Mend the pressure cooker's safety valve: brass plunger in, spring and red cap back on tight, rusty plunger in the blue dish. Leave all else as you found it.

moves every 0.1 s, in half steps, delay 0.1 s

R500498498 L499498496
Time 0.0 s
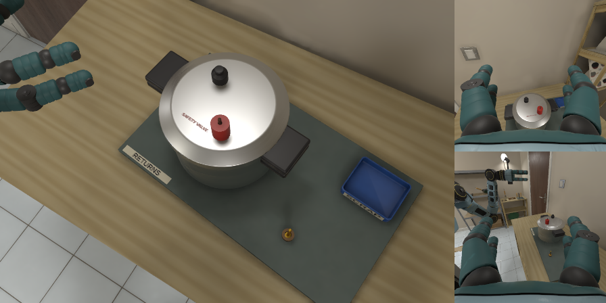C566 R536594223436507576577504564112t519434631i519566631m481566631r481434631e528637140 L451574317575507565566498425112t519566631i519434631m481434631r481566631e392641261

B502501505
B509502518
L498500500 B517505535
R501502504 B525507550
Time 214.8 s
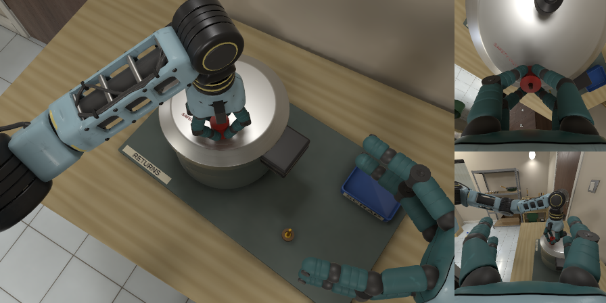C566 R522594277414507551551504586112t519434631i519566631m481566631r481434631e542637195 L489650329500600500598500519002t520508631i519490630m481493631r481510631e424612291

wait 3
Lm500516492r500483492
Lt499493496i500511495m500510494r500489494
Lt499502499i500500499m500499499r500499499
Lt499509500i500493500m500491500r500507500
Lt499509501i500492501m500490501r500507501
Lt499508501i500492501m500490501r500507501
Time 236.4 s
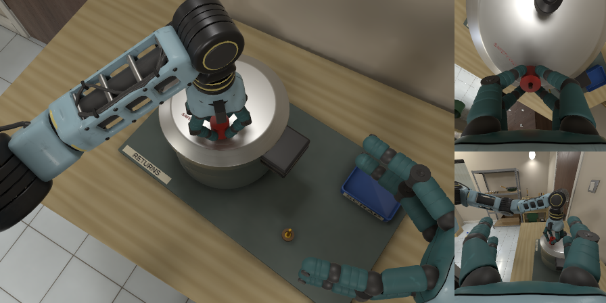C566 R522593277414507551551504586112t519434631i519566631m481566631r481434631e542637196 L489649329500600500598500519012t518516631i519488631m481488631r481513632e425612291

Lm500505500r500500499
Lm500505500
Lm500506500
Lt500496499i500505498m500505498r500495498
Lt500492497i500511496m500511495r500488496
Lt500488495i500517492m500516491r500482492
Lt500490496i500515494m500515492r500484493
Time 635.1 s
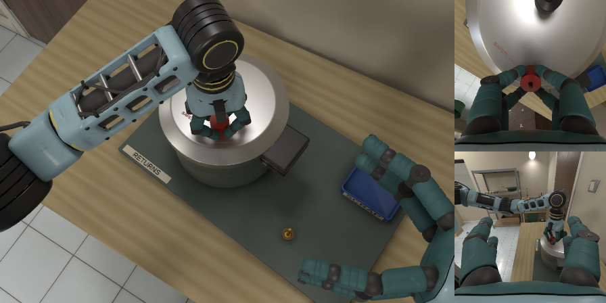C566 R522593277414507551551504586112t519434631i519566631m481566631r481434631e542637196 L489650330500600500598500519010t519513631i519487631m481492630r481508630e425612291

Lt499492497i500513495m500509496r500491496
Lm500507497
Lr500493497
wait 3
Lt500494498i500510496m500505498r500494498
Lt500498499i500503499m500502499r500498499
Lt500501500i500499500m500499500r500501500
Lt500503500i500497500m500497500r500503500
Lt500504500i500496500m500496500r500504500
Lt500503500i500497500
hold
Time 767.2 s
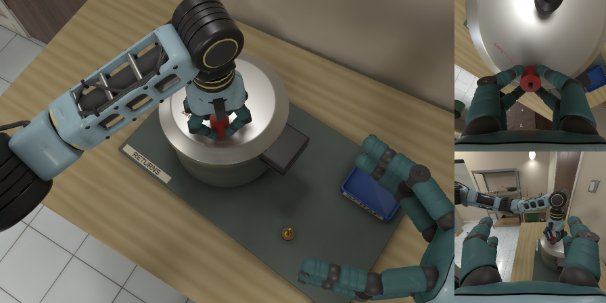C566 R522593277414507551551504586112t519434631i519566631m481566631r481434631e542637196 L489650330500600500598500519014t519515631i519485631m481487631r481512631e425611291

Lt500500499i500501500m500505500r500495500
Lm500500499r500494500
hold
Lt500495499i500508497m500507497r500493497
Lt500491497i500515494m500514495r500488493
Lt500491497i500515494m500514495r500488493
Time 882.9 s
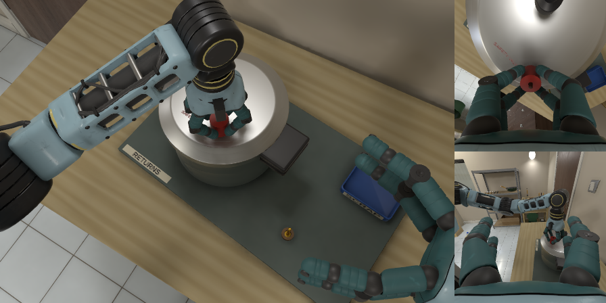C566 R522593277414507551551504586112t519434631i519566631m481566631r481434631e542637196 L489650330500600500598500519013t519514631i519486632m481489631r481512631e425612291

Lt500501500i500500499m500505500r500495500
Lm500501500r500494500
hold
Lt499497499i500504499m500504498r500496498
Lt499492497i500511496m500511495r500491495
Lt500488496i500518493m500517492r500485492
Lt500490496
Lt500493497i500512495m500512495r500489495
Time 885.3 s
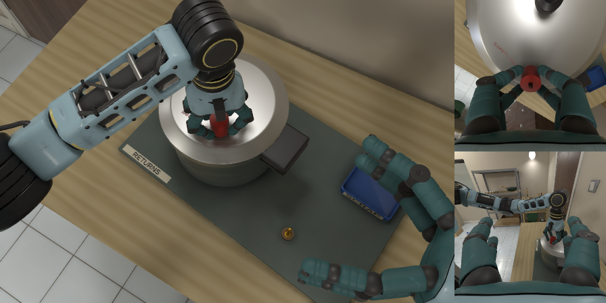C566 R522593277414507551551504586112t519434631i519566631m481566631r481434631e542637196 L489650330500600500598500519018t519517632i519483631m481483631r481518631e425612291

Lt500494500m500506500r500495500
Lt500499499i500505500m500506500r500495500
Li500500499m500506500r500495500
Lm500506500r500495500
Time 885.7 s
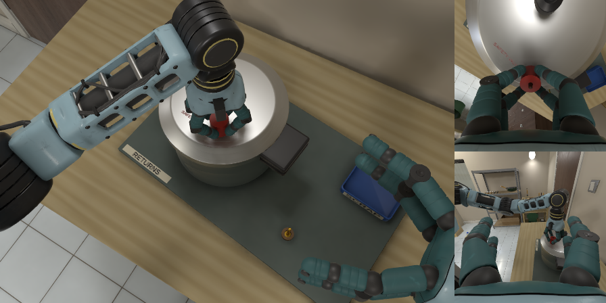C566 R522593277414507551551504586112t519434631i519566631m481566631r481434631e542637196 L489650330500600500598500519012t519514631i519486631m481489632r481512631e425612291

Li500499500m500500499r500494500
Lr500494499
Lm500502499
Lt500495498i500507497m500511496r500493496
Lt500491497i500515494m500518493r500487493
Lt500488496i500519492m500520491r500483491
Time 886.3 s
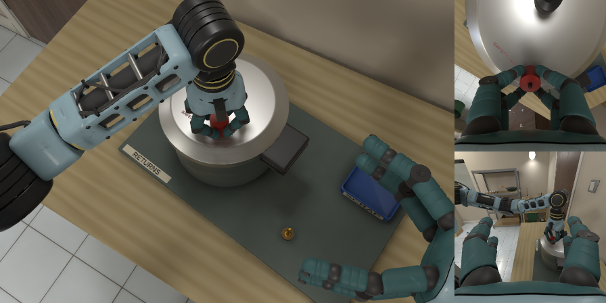C566 R522593277414507551551504586112t519434631i519566631m481566631r481434631e542637195 L489650330500600500598500519012t519514631i519486631m481492631r481508631e425612291

Lt500489496i500517493
Lt499491496i500513494m500515493r500485493
Lt499494498i500510496m500512495r500488495
hold
Lt499493497m500512494
Lr500488494
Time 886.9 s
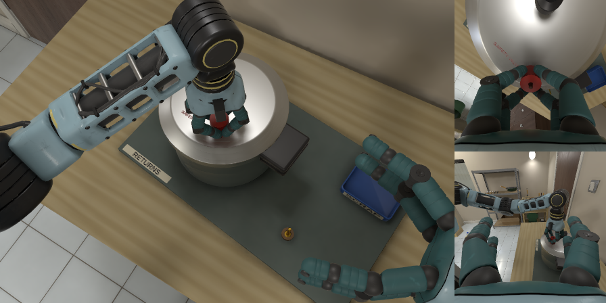C566 R522593277414507551551504586112t519434631i519566631m481566631r481434631e542637196 L489650330500600500598500519010t519513630i519487630m481493631r481508631e425612291

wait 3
Lt500494498i500509496m500510495r500490495
Lt500499499i500503498m500502498r500498498
Lt499504500i500497500m500492500r500507500
Lt499505500i500495500m500489500r500510500
Lt499505501i500495501m500489501r500510501
Lm500493500r500508500
Li500499500m500497500r500503500
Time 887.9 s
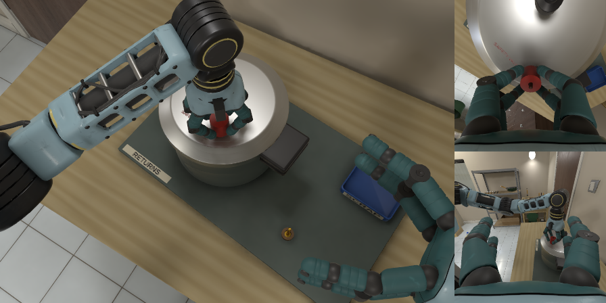C566 R522593277414507551551504586112t519434631i519566631m481566631r481434631e542637196 L489650330500600500598500519020t518518631i519482631m481482631r481518631e425612291

Lt500499500m500499500r500500499
Lt500499500m500501500r500499500
hold
Lt500495500i500504500m500505500r500496500
Lt500495500m500505500r500496500
Lt500494500i500504500m500505500r500496500
Lt500501499i500504500m500505500r500496500
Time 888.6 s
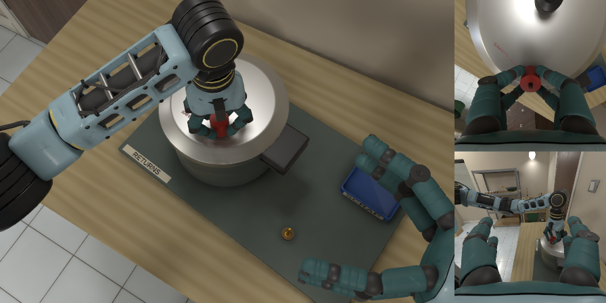C566 R522594277414507551551504586112t519434631i519566631m481566631r481434631e542637196 L489650330500600500598500519013t518514632i519485631m481486631r481515631e425612291

Li500499500m500505500r500496500
Li500499500m500505500r500496500
Lm500505500r500496500
Lt500501500m500500499r500495500
Lm500499499r500495500
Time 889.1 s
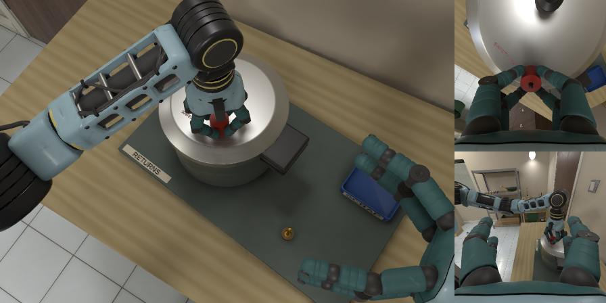C566 R522593277414507551551504586112t519434631i519566631m481566631r481434631e542637196 L489650330500600500598500519016t518517631i519484631m481490631r481510632e425612291

Lr500494500
Lm500501500r500496499
Lt500496498i500507497m500508497r500493496
Lt500492497i500514495m500514494r500486493
Lt500489496i500518492m500518491r500482490
Lt500494499i500511496m500510496r500488495
Lt500495499i500511496m500510496
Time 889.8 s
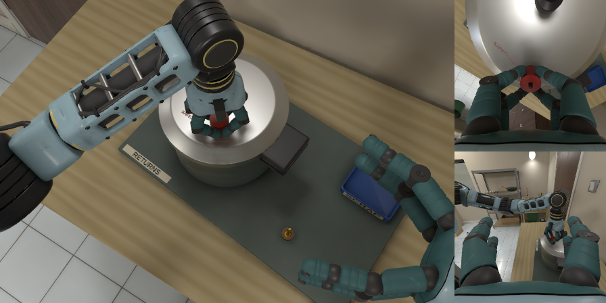C566 R522593277414507551551504586112t519434631i519566631m481566631r481434631e542637196 L489650330500600500598500519010t519514630i519487630m481493630r481507631e425612291

hold
Lt500494498m500511495r500488494
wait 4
Lt500497499i500508497m500506497r500493496
Lt500501501i500501500m500496500r500503499
Lt499504501i500496501m500490501r500510500
Lt499504501i500495501m500489501r500510501
Lt499504500i500495500m500490500r500510500
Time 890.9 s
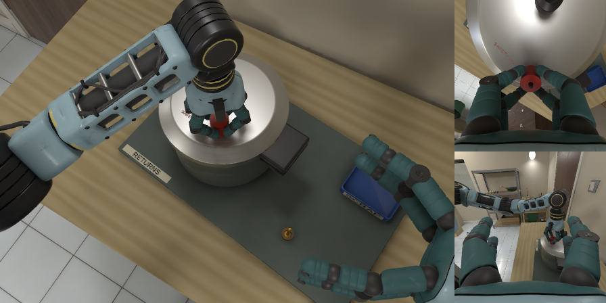C566 R522593277414507551551504586112t519434631i519566631m481566631r481434631e542637196 L489650330500600500598500519016t518517631i519484631m481486631r481515631e425612291

Lt500502500i500497500m500496500r500505500
Li500499500r500501500
Lm500501500
Lt500499500
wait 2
Lt500495500i500506500m500504500r500495500
hold
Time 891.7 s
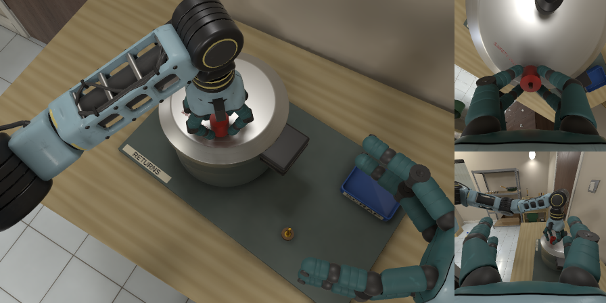C566 R522593277414507551551504586112t519434631i519566631m481566631r481434631e542637196 L489650330500600500598500519019t518517631i519482631m481482631r481518631e425612291

Lt500495500i500506500m500504500r500495500
Lt500501500i500501500m500504500r500495500
Lm500504500r500495500
Lm500504500r500495500
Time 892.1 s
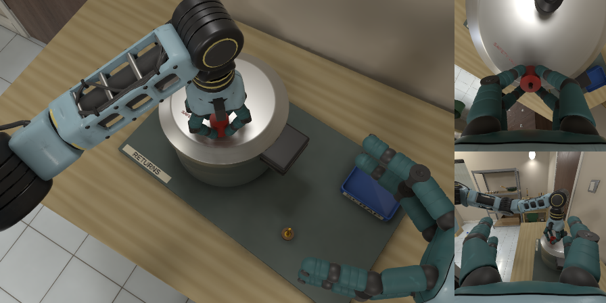C566 R522593277414507551551504586112t519434631i519566631m481566631r481434631e542637196 L489650330500600500598500519014t518516631i519485632m481489631r481511632e425612291

Lm500504500r500494500
Lm500504500r500494499
Lt500499500i500503499m500501500r500497499
Lt500494498i500510496m500507497r500491496
Lt500490496i500517493m500513493r500485492
Lt500488495i500519491m500517491r500481490
Lt500494498i500512495m500510495r500487494
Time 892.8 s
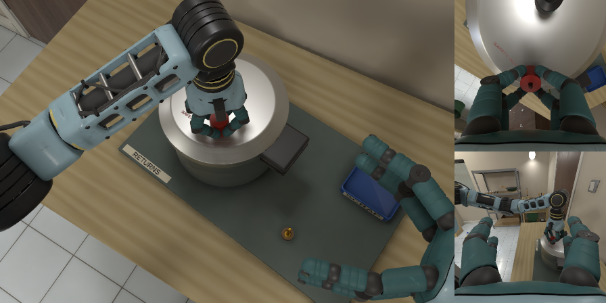C566 R522594277414507551551504586112t519434631i519566631m481566631r481434631e542637196 L489650330500600500598500519009t519513630i519488631m481492630r481508631e425612291

Lt500494498i500512495
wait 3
Lt500496499i500509497m500507497r500490496
Lt500499500i500503499m500502499r500497499
Lt500501500i500499500m500499500r500501500
Lt500503500i500497500m500497500r500503500
Lt500504500i500496500m500496500r500504500
hold
hold
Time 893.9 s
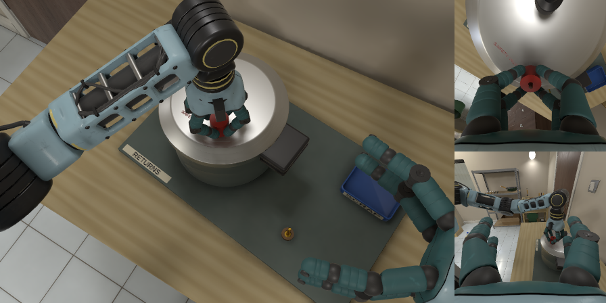C566 R522593277414507551551504586112t519434631i519566631m481566631r481434631e542637196 L489650330500600500598500519018t519517631i519483631m481488630r481513631e425612291

Lt500499500
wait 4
Lt499496501i500505500m500503501r500494500
hold
Lt499498501i500505500m500503501r500494500
Lt500502500i500500499m500505500r500493499
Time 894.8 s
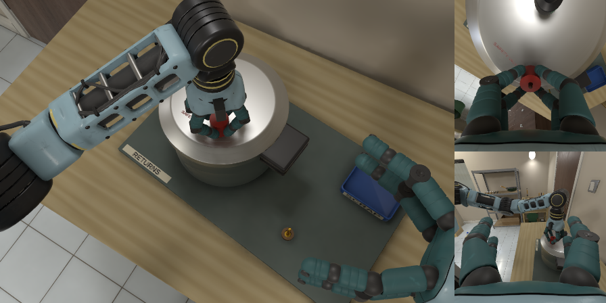C566 R522593277414507551551504586112t519434631i519566631m481566631r481434631e542637196 L489650330500600500598500519013t519515632i519485632m481490632r481510633e425612291

Lt500494497i500507497m500506497r500492496
Lt500489496i500514494m500512494r500486493
hold
Li500513495
Lt500493497
hold
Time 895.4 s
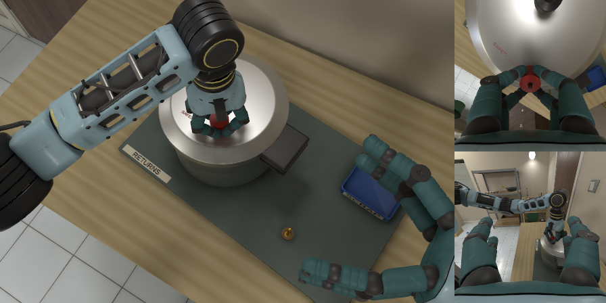C566 R522594277414507551551504586112t519434631i519566631m481566631r481434631e542637195 L489650330500600500598500519007t519511630i519488631m481492630r481508631e425612291

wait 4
L494498497
hold
hold
Lt499492497i500514494m500511495r500486493
Lt499491496i500516493m500513494r500484492
Lt499490496i500517493m500514493r500483491
hold
L496496498
Lt499495498i500508497m500507497r500491496
Lt500501500i500499500m500499500r500501500
Lt500502500i500498500m500498500r500502500
L496498498t500504500i500496500m500496500r500504500
Lt500505500i500494500m500492500r500509500
Lt499506500i500494500m500491500r500510499
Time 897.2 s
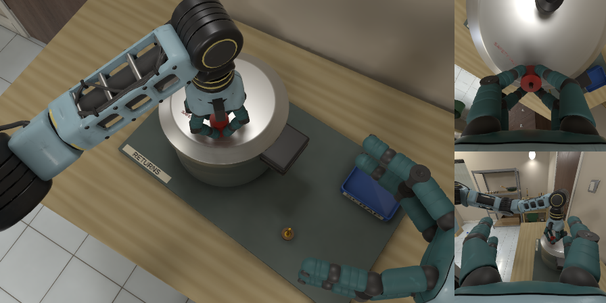C566 R522593277414507551551504586112t519434631i519566631m481566631r481434631e542637196 L488650330500600500598500519014t519515631i519485631m481489630r481511632e425612291

Lt499505500i500498500m500494501r500509499
Lt499500500r500503499
Lr500499500
hold
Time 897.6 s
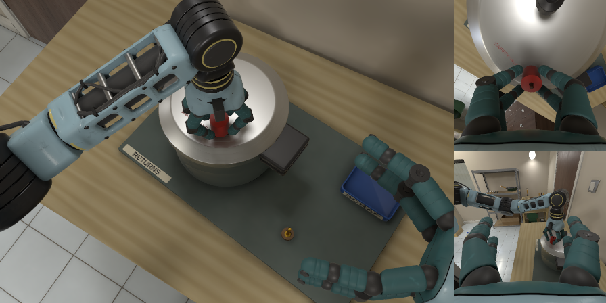C566 R522593277414507551551504586112t519434631i519566631m481566631r481434631e542637196 L488650330500600500598500519020t518518631i519482631m481482631r481519631e425612291

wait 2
Lt500496500i500505500m500505500r500495500
hold
Lt500496500i500505500m500506500r500495500
Lt500501500i500505500m500506500r500495500
Lt500502500i500501500m500506500r500495500
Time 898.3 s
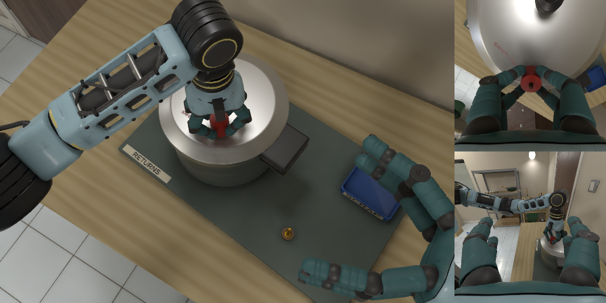C566 R522594277414507551551504586112t519434631i519566631m481566631r481434631e542637196 L489650330500600500598500519013t518515631i519486631m481487631r481514631e425612291

Lm500506500r500495500
Li500499500m500506500r500494500
Lm500500499r500494500
Li500502499m500502499r500495499
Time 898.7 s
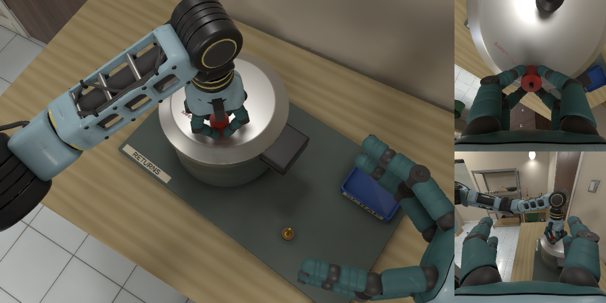C566 R522593277414507551551504586112t519434631i519566631m481566631r481434631e542637196 L489650330500600500598500519015t518517631i519486632m481491632r481510632e425612291

Lt500495498i500509497m500509496r500492496
Lt500491497i500515494m500516493r500485492
Lt500488495i500519491m500520490r500481489
Lt500493498i500512495m500513494r500487494
Li500512495m500513494
hold
Lr500487494
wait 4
Lt500496499i500508497m500507496r500492496
Lt500501500i500500499m500496499r500502499
Lt500503501i500494500m500489500r500508500
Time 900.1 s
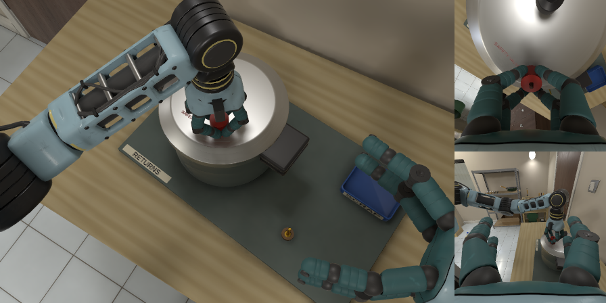C566 R522593277414507551551504586112t519434631i519566631m481566631r481434631e542637196 L488650330500600500598500519010t519515630i519488631m481494631r481509631e425612291

Lt500503501i500494500m500488500r500509500
Lt499503501i500494501m500489501r500509500
Li500497500m500495500r500505500
Lt500501500i500499500m500499500r500501500
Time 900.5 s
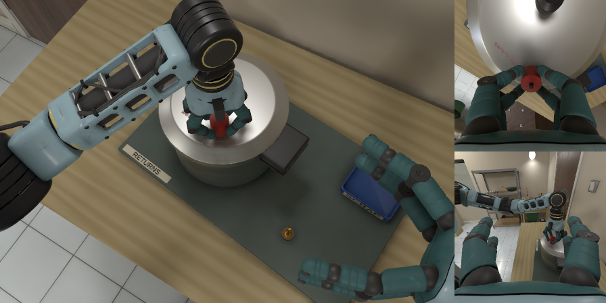C566 R522593277414507551551504586112t519434631i519566631m481566631r481434631e542637196 L488650330500600500598500519020t519518631i519482631m481482631r481518631e425612291

hold
Lm500501500
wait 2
Lt500494500i500505500m500505500r500495500
hold
Lt500494500i500505500m500505500r500495500
L496498498t500500499i500505500m500505500r500495500
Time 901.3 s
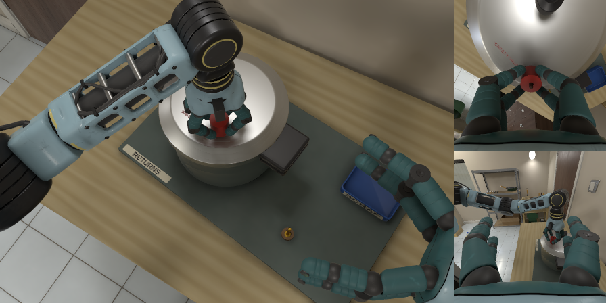C566 R522594277414507551551504586112t519434631i519566631m481566631r481434631e542637196 L489650330500600500598500519012t519514632i519486631m481486631r481514631e425612291

Li500501500m500505500r500495500
Lm500505500r500494500
Li500499500m500505500r500494500
Lm500505500r500493499
Lt500498499i500505498m500504498r500494497
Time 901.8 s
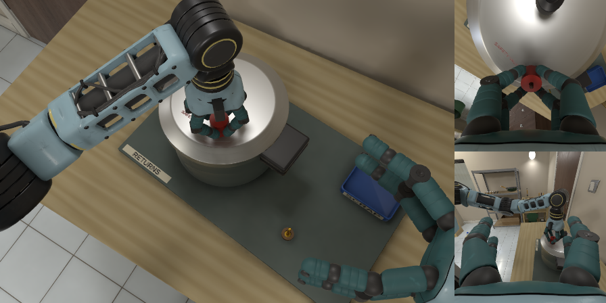C566 R522593277414507551551504586112t519434631i519566631m481566631r481434631e542637195 L488650330500600500598500519013t519515631i519486631m481492632r481510632e425612291

Lt500493498i500512495m500509495r500488494
Lt500489496i500518492m500515492r500482491
Lt500489495i500518492m500516491r500481490
Lt499493498i500512496m500511495r500487494
Lt499494498r500487494
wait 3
Lt500495498i500509496m500508496r500490495
Lt500498500i500503499m500503499r500497499
Lt500501500i500499500m500499500r500501500
Lt500503500i500497500m500497500r500503500
Lt500505500i500495500m500495500r500504500
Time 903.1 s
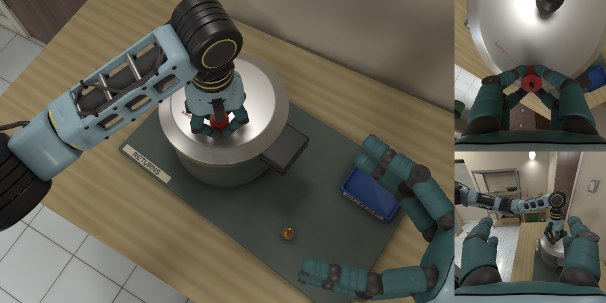C566 R522593277414507551551504586112t519434631i519566631m481566631r481434631e542637196 L488650330500600500598500519011t519514631i519488631m481492631r481511632e425612291

hold
hold
Lt500499500r500502500
Lt500497500
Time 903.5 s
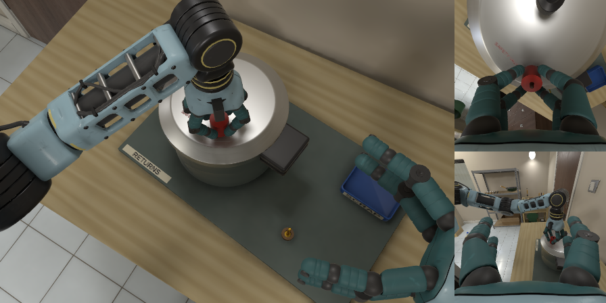C566 R522593277414507551551504586112t519434631i519566631m481566631r481434631e542637196 L488650330500600500598500519017t519517631i519483631m481488631r481515632e425612291

Lr500501499
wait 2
Lt499496500i500505500m500504500r500495500
hold
Lt499501500i500505500m500504500
Lm500499500r500494500
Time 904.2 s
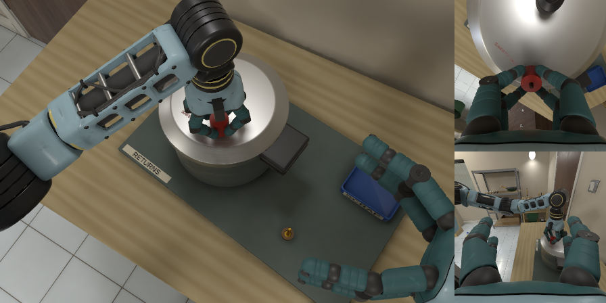C566 R522593277414507551551504586112t519434631i519566631m481566631r481434631e542637196 L488650330500600500598500519012t519514631i519486631m481490631r481512631e425612291

Li500500499m500499500r500494500
Lr500493499
Lt500498500i500505499m500504499r500495498
Lt500493498i500512496m500511496r500489495
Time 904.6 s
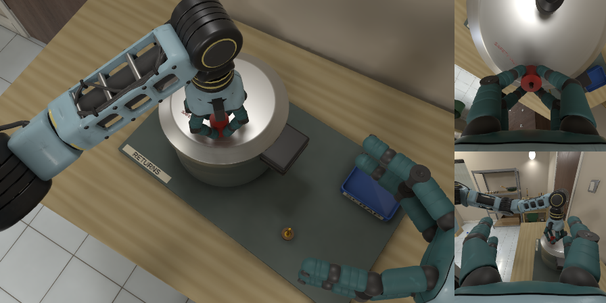C566 R522594277414507551551504586112t519434631i519566631m481566631r481434631e542637195 L489650330500600500598500519013t519516631i519487631m481490631r481510632e425612291

Lt500489496i500519492m500516492r500483491
Li500517493m500513494
Lt500493497i500513494m500510495r500486493
Li500512495m500509496
hold
Li500513495
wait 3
Lt500495498i500510496m500507497r500490495
Lt500498500i500503499m500502499r500496499
Lt500501500i500499500m500499500r500501500
Lt500503500i500497500m500497500r500503500
Lt500504500i500496500m500496500r500504500
hold
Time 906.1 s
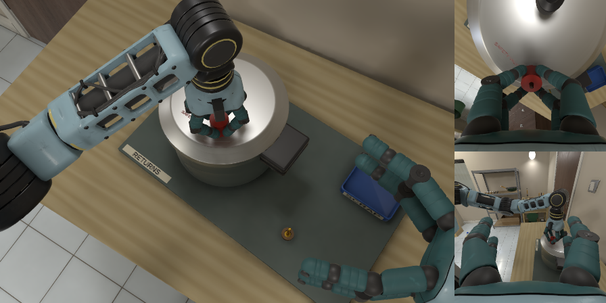C566 R522593277414507551551504586112t519434631i519566631m481566631r481434631e542637196 L488650330500600500598500519014t519516630i519486631m481490630r481512632e425612291

Lt500502500r500502500
hold
Lt500497500r500501500
Lr500501499
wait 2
Lt499501501i500506500m500503501r500495500
hold
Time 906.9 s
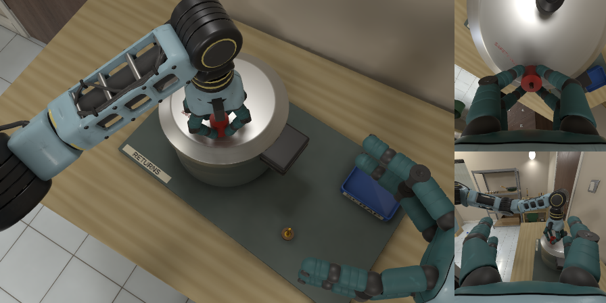C566 R522593277414507551551504586112t519434631i519566631m481566631r481434631e542637196 L488650330500600500598500519015t519516631i519484631m481488630r481514631e425612291

Li500506500m500504501
Li500500499m500505500r500494500
Li500500499m500506499r500493499
Lm500501499r500493499
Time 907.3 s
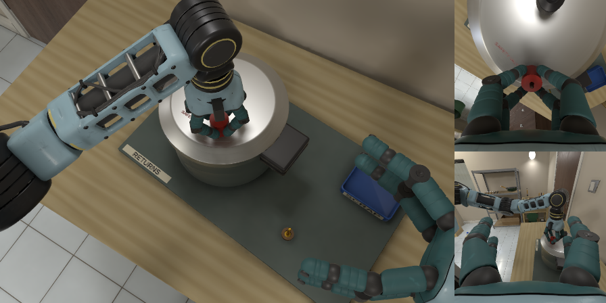C566 R522593277414507551551504586112t519434631i519566631m481566631r481434631e542637196 L488650330500600500598500519014t519517632i519486631m481492632r481510632e425612291

Lt500495499i500508498m500505498r500494497
Lt500491497i500515495m500512494r500488494
Lt500487495i500521491m500519490r500482490
Lt500492497i500515494m500513494r500487494
Lt500493497i500513494r500487494
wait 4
Lt499496498i500508496m500506496r500492496
Lt499501500i500499499m500496500r500502499
Lt499504501i500494500m500489501r500508500
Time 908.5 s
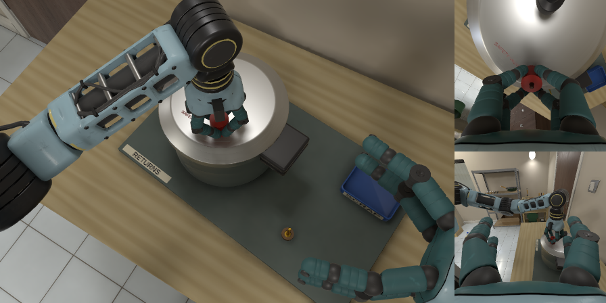C566 R522593277414507551551504586112t519434631i519566631m481566631r481434631e542637196 L488650330500600500598500519009t519514630i519489631m481493631r481509631e425612291

Li500493500m500489501r500509500
Lt500503500i500494500m500490500r500509500
Lt500502500m500496500
Lt500501500i500499500r500501500
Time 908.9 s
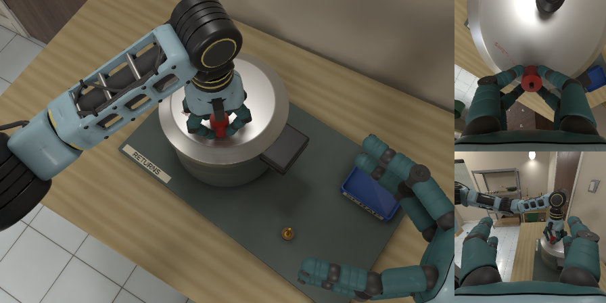C566 R522593277414507551551504586112t519434631i519566631m481566631r481434631e542637196 L488650330500600500598500519020t518518631i519482631m481482631r481518631e425612291

hold
Lt500499500
Lr500499500
hold
Lt500495500i500505500m500506500r500495500
hold
Lt500499500i500505500m500506500r500495500
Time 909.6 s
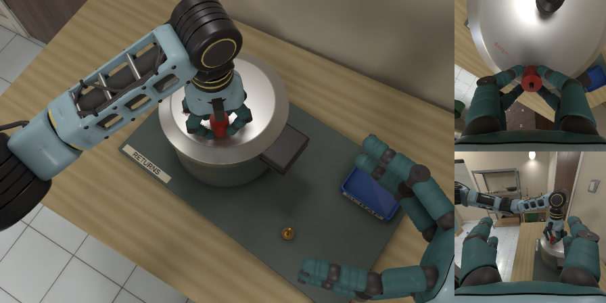C566 R522593277414507551551504586112t519434631i519566631m481566631r481434631e542637196 L488650330500600500598500519015t518516631i519485631m481485631r481515631e425612291

Lt500501500i500505500m500506500r500495500
Li500505500m500506500r500495500
Li500500499m500506500r500495500
Li500499500m500506500r500494500
Lm500501499r500493499
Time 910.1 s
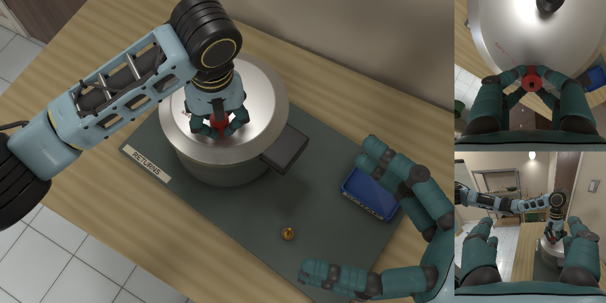C566 R522593277414507551551504586112t519434631i519566631m481566631r481434631e542637196 L488650330500600500598500519014t519517632i519486631m481492632r481511632e425612291

Lt500498500i500501500m500503499r500494499
Lt500494498i500508497m500509496r500492496
Lt500490496i500515493m500516492r500486492
Lt500488495i500519491m500520489r500481490
Lt500493497i500513495m500514494r500488494
Li500511495m500512494
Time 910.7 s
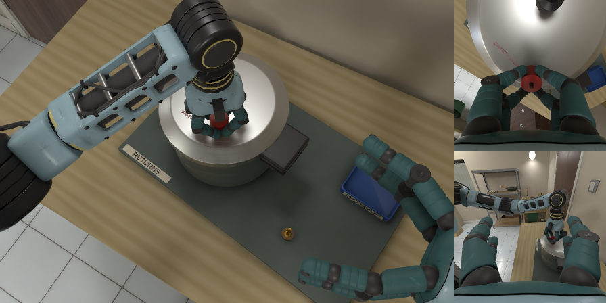C566 R522593277414507551551504586112t519434631i519566631m481566631r481434631e542637196 L488650330500600500598500519011t519515631i519488631m481493631r481510631e425612291

Lm500512494r500488494
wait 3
Lt500495498i500508497m500509496r500490496
Lt500498500i500503499m500503499r500497499
Lt500501500i500499500m500499500r500501500
Lt500503500i500497500m500497500r500503500
Lt500504500i500496500m500496500r500504500
hold
Lt500502500
Lt500499500r500502500
Lt500497499r500502499
hold
Lt500499500
Lr500499500
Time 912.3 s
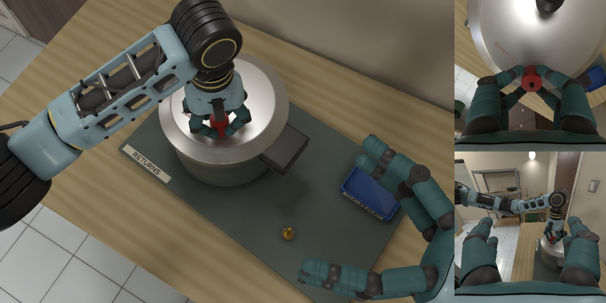C566 R522593277414507551551504586112t519434631i519566631m481566631r481434631e542637196 L488650330500600500598500519017t519516631i519484631m481489631r481515631e425612291

Lt499497501i500504500m500506499r500496500
Lm500506500
Lt499498500i500504500r500496500
Lt500501500i500504500m500500499r500495500
Li500499500
Li500499500r500494500
Lr500494500
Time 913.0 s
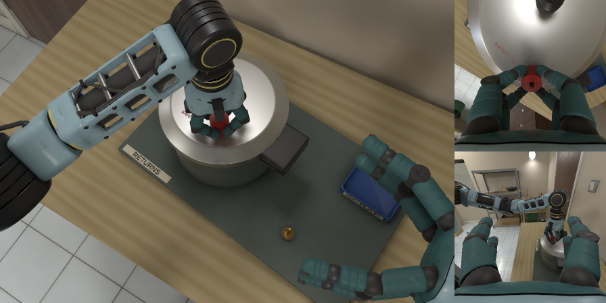C566 R522593277414507551551504586112t519434631i519566631m481566631r481434631e542637196 L488650330500600500598500519014t519516631i519486631m481491631r481511632e425612291

Lt500499500i500501500r500495499
Lt500495498i500508497m500508497r500492496
Lt500490497i500515494m500514494r500486493
Lt500488495i500519491m500518491r500482490
Lt500493497i500512495m500511495r500488494
hold
Lt499494498
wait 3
Lt500495498i500508497m500507497r500491496
Lt500498500i500503499m500502499r500497499
Lt500501500i500499500m500499500r500501500
Lt500503500i500497500m500497500r500503500
Lt500504500i500496500m500496500r500504500
hold
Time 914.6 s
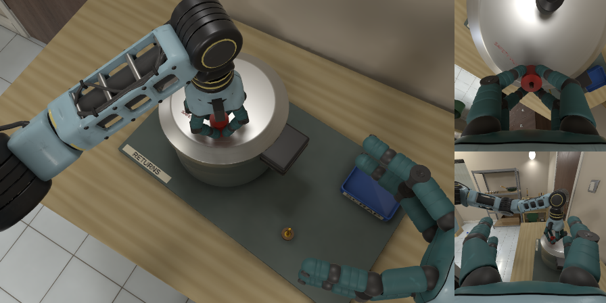C566 R522593277414507551551504586112t519434631i519566631m481566631r481434631e542637196 L488650330500600500598500519014t519516631i519486631m481491630r481511631e425612291

Lt500502500
Lt500500499r500502500
Lt500498500
hold
Lr500501499
hold
Lt499496500i500504500m500504500r500495499
Lr500496500
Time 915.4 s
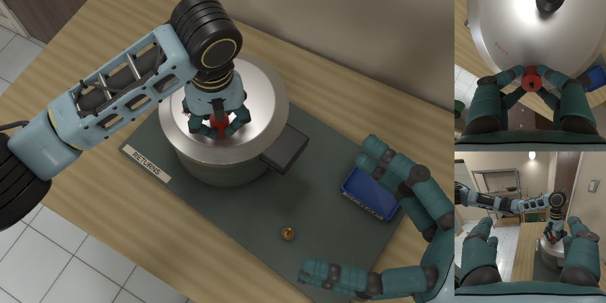C566 R522593277414507551551504586112t519434631i519566631m481566631r481434631e542637196 L488650330500600500598500519017t519516631i519483631m481489631r481514631e425612291

Lt499500500i500504500r500496500
Li500504500m500499500r500495500
Li500499500r500495500
Li500499500r500494500
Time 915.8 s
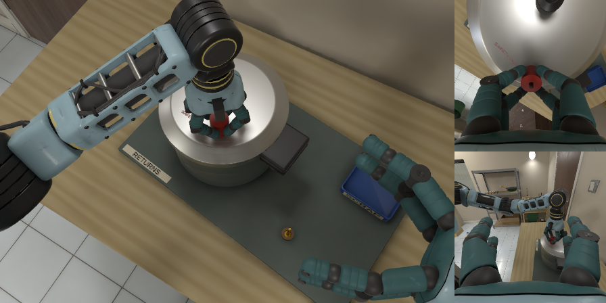C566 R522593277414507551551504586112t519434631i519566631m481566631r481434631e542637196 L488650330500600500598500519013t518516631i519487631m481490631r481511632e425612291

Lr500493499
Lt500497499i500506498m500504498r500494497
Lt500493497i500513495m500511495r500489494
Lt500489496i500519492m500517492r500483491
